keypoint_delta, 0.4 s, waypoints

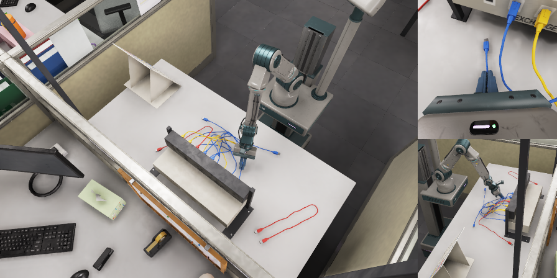R 119 1394 594, -13 85 -51, -97 1 25, 2. Base. Camera 1431, -3 88 48, 100 4 0

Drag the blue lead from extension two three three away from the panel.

R518497547540500503548500489 B500500500
